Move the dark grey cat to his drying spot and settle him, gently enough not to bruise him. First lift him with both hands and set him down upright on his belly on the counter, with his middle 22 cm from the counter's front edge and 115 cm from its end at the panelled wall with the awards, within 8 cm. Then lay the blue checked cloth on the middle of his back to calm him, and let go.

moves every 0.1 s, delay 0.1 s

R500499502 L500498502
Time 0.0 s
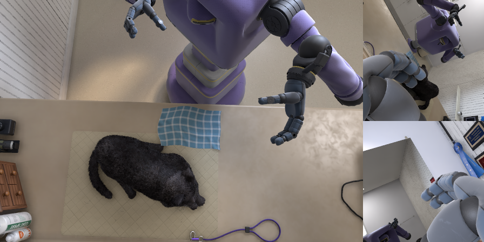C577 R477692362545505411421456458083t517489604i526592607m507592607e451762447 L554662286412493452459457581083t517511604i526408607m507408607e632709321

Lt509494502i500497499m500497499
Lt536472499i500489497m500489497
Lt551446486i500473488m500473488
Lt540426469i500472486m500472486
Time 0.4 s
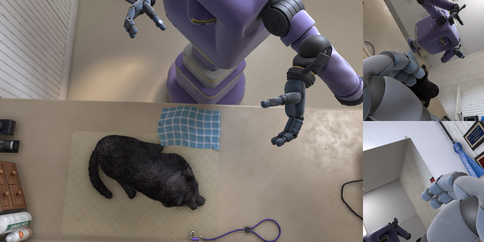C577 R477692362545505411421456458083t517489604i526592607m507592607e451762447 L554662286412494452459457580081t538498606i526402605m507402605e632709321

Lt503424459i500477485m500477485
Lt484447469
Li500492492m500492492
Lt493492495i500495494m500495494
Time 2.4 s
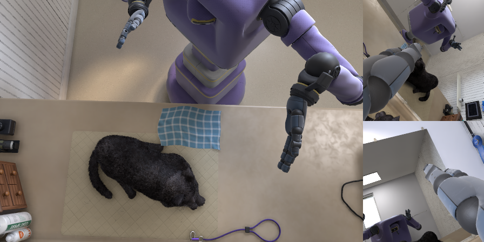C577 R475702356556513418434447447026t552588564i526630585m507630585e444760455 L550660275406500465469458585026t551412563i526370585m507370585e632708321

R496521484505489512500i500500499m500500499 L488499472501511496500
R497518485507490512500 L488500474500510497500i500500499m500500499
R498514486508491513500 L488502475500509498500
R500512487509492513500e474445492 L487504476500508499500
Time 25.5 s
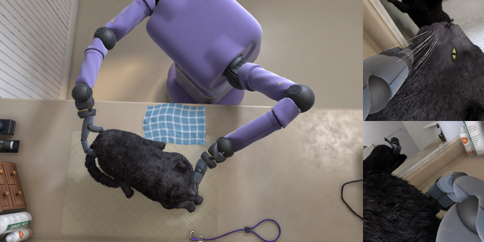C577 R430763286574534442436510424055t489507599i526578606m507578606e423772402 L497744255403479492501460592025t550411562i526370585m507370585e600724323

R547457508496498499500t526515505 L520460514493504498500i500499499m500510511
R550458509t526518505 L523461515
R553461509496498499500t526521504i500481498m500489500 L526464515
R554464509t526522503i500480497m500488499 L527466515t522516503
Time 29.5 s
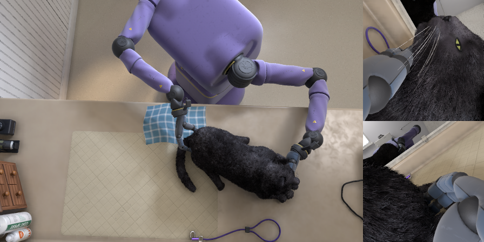C577 R516782293577532445440508420055t498508602i526578606m507578606e443770388 L585763264402481489495469595025t551412564i526372586m507372586e642786362

Rt518506504i500491500m500494500 Lt509506501m500508508
Lt507506501
Rt517506504
R516498501t517509503i500490500 Lt506505502
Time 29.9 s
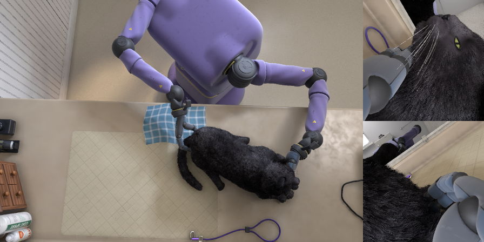C577 R516783293577532445440507420056t499506602i526578606m507578606e443770388 L585763264402481489495469595025t550412563i526371585m507371585e642787362

Rt517514502i500486499m500491500 Lt505505502i500498498m500509509
Rt517519501i500483498m500490499 Lt502504502
Lt505505501
Rt517516502i500484498 Lt509505501i500498497m500508509
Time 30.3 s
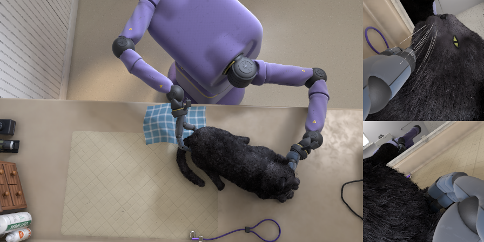C577 R516783293577532445440507420055t499507602i526578606m507578606e443770388 L585763264402481489495470595026t546412564i526371585m507371585e642787362

Rt517512503i500487499m500492500 Lt509505501
Rt517509503i500489500m500493500 Lt511505501
Rt517506503i500491500m500495500 Lt512505501i500498497m500508509
Rt517505503i500492500 Lt513504502
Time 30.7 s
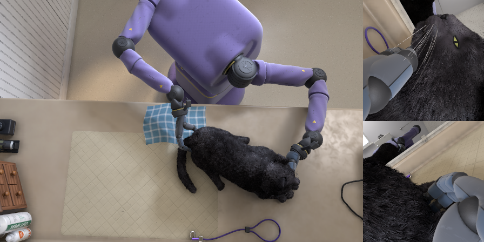C577 R516783293577532445440508420056t499507602i526578606m507578606e443770388 L585764264402481489495470595027t546413563i526370585m507370585e642787362

Lt514505502
Rt517507503i500491500m500494500 Lt514505501i500498497
Lt514506501
Lt514505501
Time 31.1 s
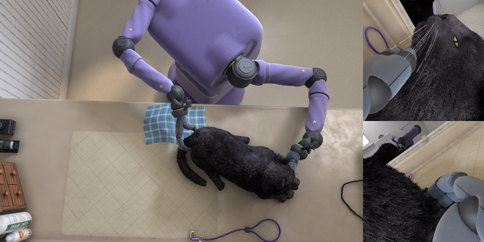C577 R516783293577532445440507420057t499506602i526579606m507579606e443770388 L585764264402481489495470595026t547412563i526370584m507370584e642787362

Lt516507501
Lt513506501
Ri500490500 Lt513506501
Lt514507501i500498498
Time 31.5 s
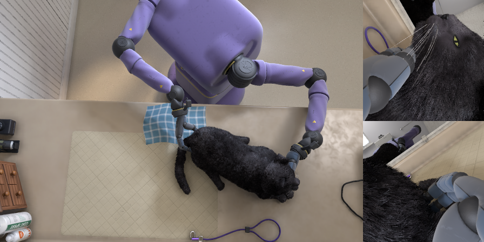C577 R516783293577532445440507420056t499507602i526579606m507579606e443770388 L585763264403481489495470595026t548411563i526370584m507370584e642787362

Rt517507504 Lt515507501
hold
Lt515507500i500498497m500508509
Rt517511503i500488499m500492500 Lt513506500
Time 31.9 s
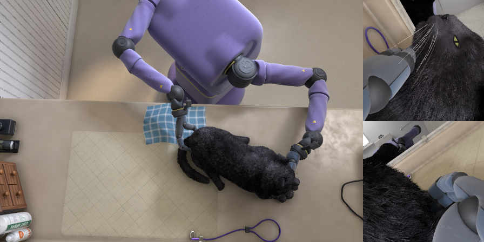C577 R516783293577532445440507420057t499506603i526578606m507578606e443770388 L585764264402481489495470595027t548411564i526369584m507369584e642787362

Rt517517502i500484499m500490500
Rt517519501i500482498m500489499 Lt514506500i500498497
Lt515506500
Rt517517501i500484498m500490499 Lt514506500
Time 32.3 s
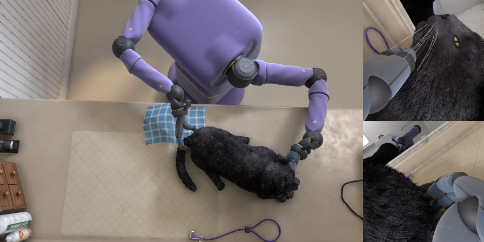C577 R516783293577532445440508420055t499507603i526578606m507578606e443770388 L585764264402481489495470595027t548412564i526369583m507369583e642787362

Rt517514502i500486499m500492500 Lt513506500
Rt517511503i500488499m500493500 Lt512506500
Rt517507503i500491500m500494500 Li500499498
Rt517505503i500492500m500495500 Lt511505500m500509510
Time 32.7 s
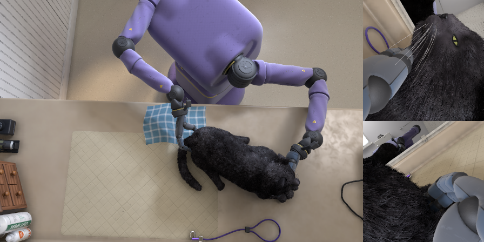C577 R516783293577532445440508420055t499507602i526578606m507578606e443770388 L585763264402481489495469595027t549411563i526369583m507369583e642787362

Rt517504503 Li500499499m500510510
Rt517506504 Lt511506501i500501500m500511511
Ri500491500m500494500 Lt513507502
Rt517508503i500490500 Lt514508502
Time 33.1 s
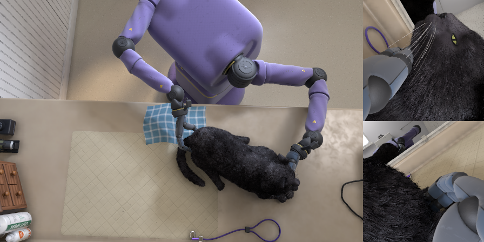C577 R516783293577532445440507420057t499506602i526579606m507579606e443770388 L585763264402481489495470595025t548410563i526370584m507370584e642787362

Rt517511503i500488499m500492500
Rt517517502i500484499m500490500
Rt517516502 Lt513507501i500498498
Rt517515502i500485499m500491500
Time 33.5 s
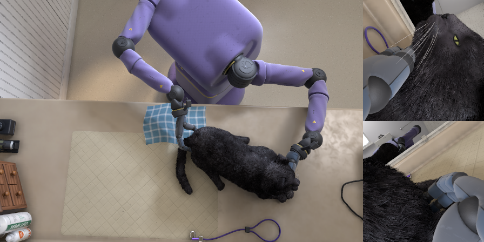C577 R516783293577532445440507420056t499507603i526578606m507578606e443770388 L585764264403480489496470595025t549411563i526371585m507371585e642787362

Rt517513503i500487499m500492500
Rt517512503i500488499 Lm500509510
Rt517510503m500493500 Li500499499
Lt512506501m500510511
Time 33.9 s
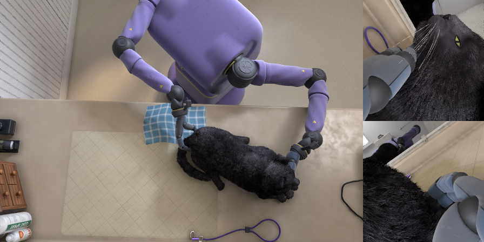C577 R516783293577532445440508420056t499507603i526578606m507578606e443770388 L585764264403480489496470595026t549412563i526371585m507371585e642788362

Rt517512503m500492500 Lt511505501m500510510
hold
Lt510504500
Lt509504500
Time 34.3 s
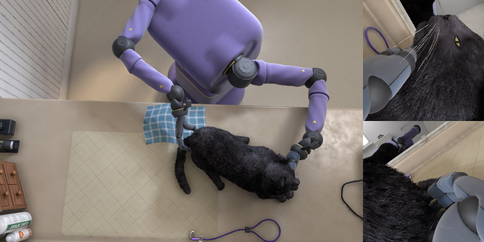C577 R516783293577532445440508420056t499507603i526578606m507578606e443770388 L585764264403481489495470595026t549412564i526371585m507371585e642787362

Rt517514502i500486499 Lt509503500m500509510
Rm500491500 Lt508503500
Lm500509510
Lt507503500i500499499
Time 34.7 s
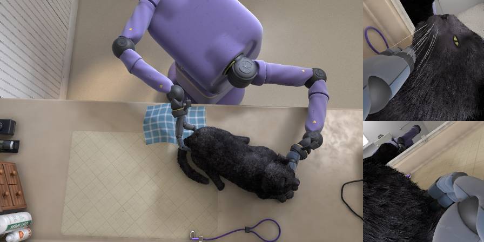C577 R516783293577532445440508420055t499507603i526578606m507578606e443770388 L585764264403480489496470595025t548411563i526370585m507370585e642787362

Rt517512503i500487499m500492500 Lt507503500
Rt517510503i500488499m500493500 Lm500509510
Rt517509503i500489499 Li500498497m500508509
Li500499498m500509510
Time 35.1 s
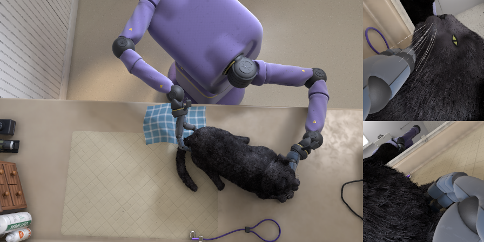C577 R516783293577532445440508420056t499507602i526578606m507578606e443770388 L585764264403481489495470595026t547411563i526370584m507370584e642787362

Lt507502500
hold
Lt506502501m500509509
R513496502t516507503i500491500m500495500 L490502506t505502501
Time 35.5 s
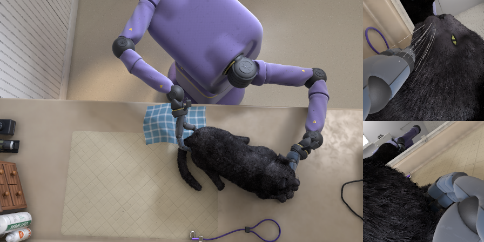C577 R516783293577532445440508420056t499506602i526578606m507578606e443770388 L585764264403480489496470595025t547410563i526370584m507370584e642787362

R508495504t515500503i500498500m500499500 L494502504i500499498
R502492506t514493503i500503500m500504500 L500502501t507504501m500509509
R494490509t513491503i500504500m500504500 L507501499t507504501i500498498m500509509
R483486512500501500500t515490502i500504500 L514499497t509504501m500507507
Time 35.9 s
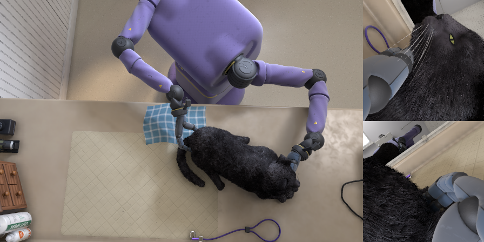C577 R516783294578532446441507420059t501506603i526580606m507580606e442770389 L586764264402480492498469595022t546410563i526373587m507373587e642788361

R473485515500503500500t516494501e478489515 L520497494t509504501m500506506
R465486519501503501500t515497500i500501500e472487521 L522495493t509503500i500496496m500502502
R459487523502504502500t504500500e469486526 L519495493t508503500m500497497
R455487526502505502500t498501500e468486530 L516497493t506503500m500497496
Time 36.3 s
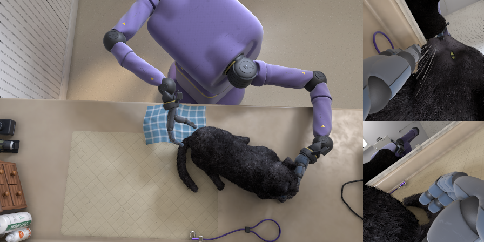C577 R505777300576533444439507421072t519495605i526583606m507583606e432766395 L594764261402480492500465594024t551413564i526374589m507374589e642788359

R457488528502505502500t495502500e471484532 L513498495t499499499
R458489529503506503500 L511498497t496497499m500499498
R458489530503506504500 L509498498t494496500
R458489530503506504500e478486537 L507498498t498498500
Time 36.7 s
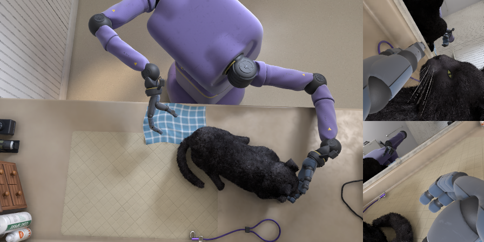C577 R486773311570537439432508427071t517497605i526583606m507583606e419760409 L600763258402480493500465594028t554414563i526371585m507371585e642787356

R459490530503507503500e480488538 L505498499t499499500
R459491531503507503500e483489539 L504497500t501500500
R459492532503507504500e486490539 L503497500t499500500
R459492532504508504500e487491541 L503498500
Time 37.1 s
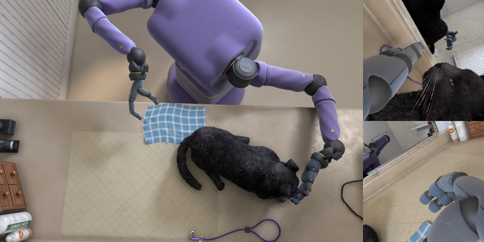C577 R467769324561543434425507435070t517497605i526583606m507583606e410754426 L602763257402480493500465594026t552412563i526370585m507370585e642787355

R460493532504508504500e490494539 L503499500t499500500
R461492533503507504500e491496540
R461492534503507504500e494498541 L501498501
R461493534504508504500e495500541 L501498501
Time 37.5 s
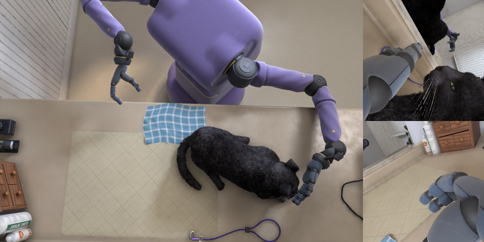C577 R449766338550550430417505444070t517497605i526583606m507583606e405751445 L604763257402480493500465594026t551412563i526370585m507370585e642787354

R461495533504508504500e497503538
R461495534503508504500e499504539
R462494535503507504500
R467496532503506504500
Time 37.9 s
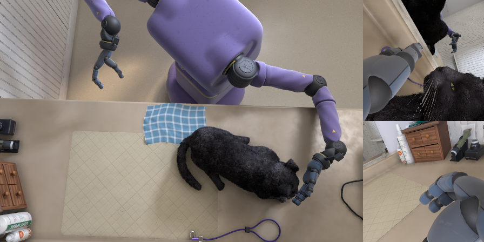C577 R431764352538556427411503455070t517497605i526583606m507583606e404752463 L604763257402480493500465594026t551412563i526370585m507370585e642787354

R474497526502505503500
R481497519502504502500
R487498514 L501498501
R492498509501501501500
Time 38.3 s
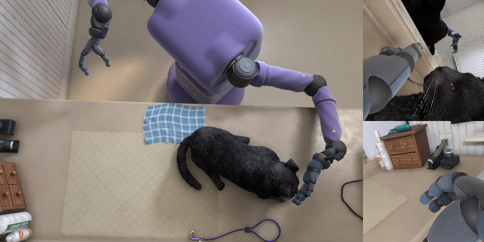C577 R419763363530561426407500462070t517497605i526583606m507583606e405755475 L604763257402480493500465594026t551412563i526370585m507370585e642787354

R497499504500501500500
L500499501
R501499501
hold
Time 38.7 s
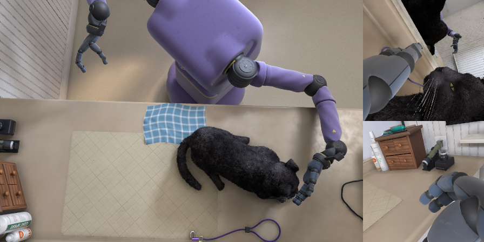C577 R417763365529561426407500464070t517497605i526583606m507583606e405756477 L604763257402480493500465594026t551412563i526370585m507370585e642787354

hold
hold
R500499500
hold
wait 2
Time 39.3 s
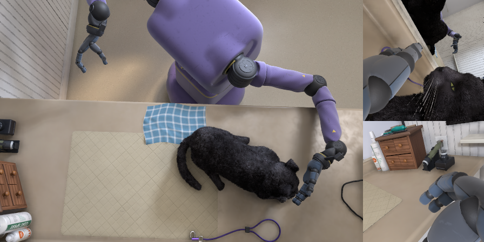C577 R417763365529561426407500463070t517497605i526583606m507583606e405756477 L604763257402480493500465594026t551412563i526370585m507370585e642787354

R500498501
R501494502e499500498 L501494502e501494499
R502488503500500501500e498501496 L502488502e503490500
R502482503e499498495 L502482503499500500500e504486499
R501478502e500495495 L501478503e505482499
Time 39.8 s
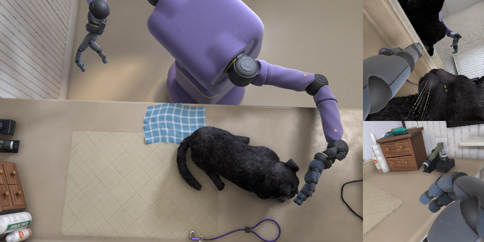C577 R417759365529561426407499463070t517497605i526583606m507583606e405756476 L604759257402480493500466594026t551412563i526370585m507370585e642785354

R500475502e501492495 L500475501e505479498
R500473502499500500500e502490495 L500473501e505477498
R501478501e502490496 L501478502500500501500e505480499
R500479501e503488496 L500478502e505480499
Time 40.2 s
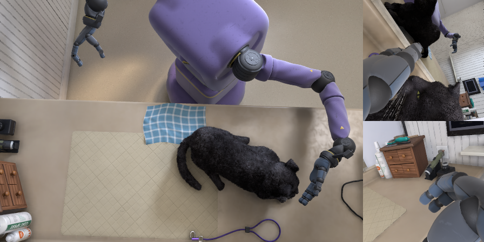C577 R417749366529561426407499463070t517497605i526583606m507583606e405752474 L605749257402480493500466594026t551412563i526370585m507370585e645776354

R500477501e503487497 L500477501e505479498
R500478502e504487497 L500478501e505479498
R500478501e504486497 L500478501e505478499
R500478501e504485497 L500477502e505477499
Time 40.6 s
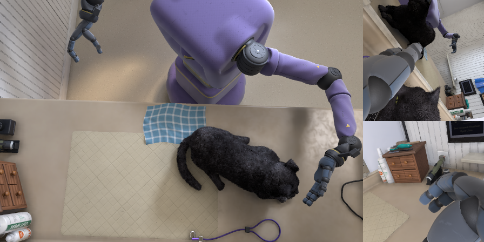C577 R417739366529561426407499463070t517497605i526583606m507583606e407747473 L605740257403479493501466594026t551412563i526370585m507370585e647768354

R500479501e504486497 L500478501e504478499
R500479501e504487497 L500478501e504478498
R500480501e504487497 L500479501e504478499
R500479502e504487496 L500478501e504478499
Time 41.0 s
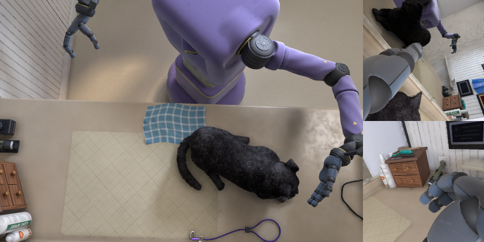C577 R417730365529561426407499463070t517497605i526583606m507583606e409740472 L605730257403479493501466594026t551412563i526370585m507370585e649758354

R500479501e504487496 L499478501e503478498
R499480501e504488495 L499479501e503478499
R499481501e504489495 L499481501500500499500e503479499
R500481501500500500500e504490495 L500480501e503479499
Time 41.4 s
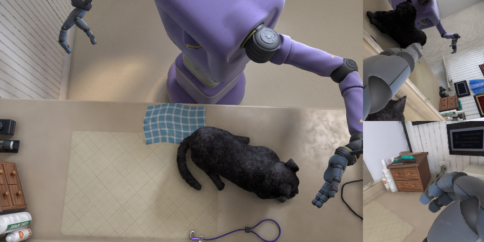C577 R417722365529561426407499463070t517497605i526583606m507583606e410735471 L604722257402479493500466594026t551412563i526370585m507370585e650748354

R500483501e504491495 L500481501e503479499
R500488501e504496495 L499487501e503482500
R499494501500500500500e502504494 L499493501e502489500
Re501506493
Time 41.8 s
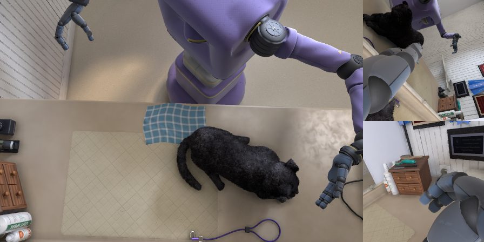C577 R417716365529561426407499463070t517497605i526583606m507583606e412731469 L604715257402480493500466594026t551412563i526370585m507370585e652740354

R499500500
R500497501500500500500
hold
hold
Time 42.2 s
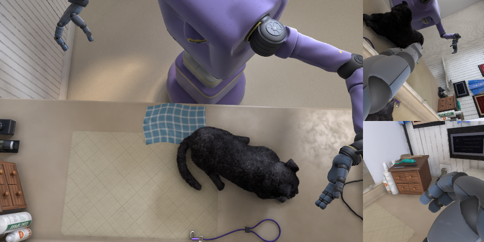C577 R417716365529561426407500463070t517497605i526583606m507583606e412733468 L604716256402480493500466594026t551412563i526370585m507370585e652739354

Lt505503502i500502502m500502502
Lt517520512i500510509m500510509
Lt516545528i500519516m500521516
Lt494568538i500530518m500527516
